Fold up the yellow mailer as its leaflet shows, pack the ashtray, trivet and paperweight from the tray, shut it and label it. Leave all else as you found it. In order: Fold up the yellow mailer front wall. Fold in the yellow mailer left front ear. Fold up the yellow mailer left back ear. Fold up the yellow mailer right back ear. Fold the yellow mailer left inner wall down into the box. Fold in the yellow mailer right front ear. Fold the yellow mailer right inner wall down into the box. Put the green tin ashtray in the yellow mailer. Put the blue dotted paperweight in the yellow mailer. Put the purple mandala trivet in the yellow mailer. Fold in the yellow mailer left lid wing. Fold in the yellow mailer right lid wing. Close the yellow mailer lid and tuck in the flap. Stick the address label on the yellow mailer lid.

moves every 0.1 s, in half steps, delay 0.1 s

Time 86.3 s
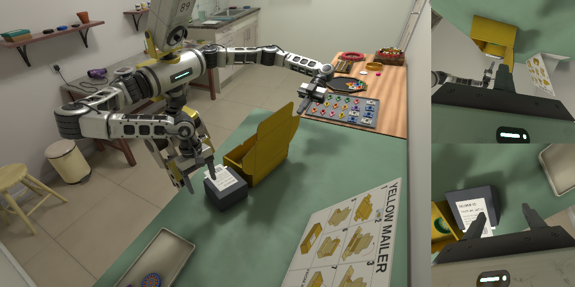C539 R473641371513598484419501442078e395572378 L574628451436550442567500426000e559593533

R447502405494500496500
R449500405494500496500
R449500405494500498495e468506508
R449500405494500498500
R449500405494500496500
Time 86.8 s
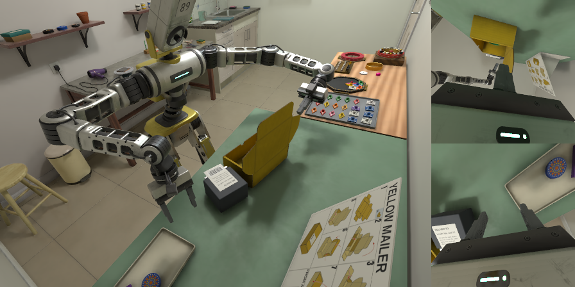C539 R457641343516596479419500442070e381577381 L575628451436550442567500426000e559592533

R447502407494500496500
R447500405494500496496
R449502405494500498500
R450512409494500498500e512502497
R463544434494500498500
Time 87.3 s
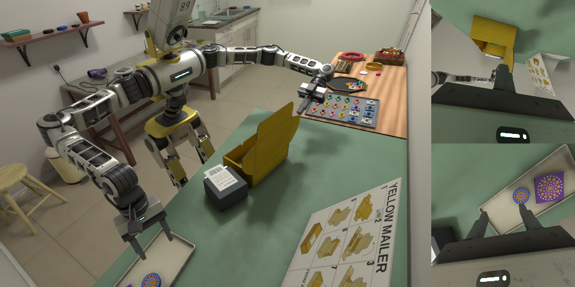C539 R444641320519595475419501442066e380579381 L574628451436550442567500426000e559592533

R480568459
R491556484
hold
R500500500
hold
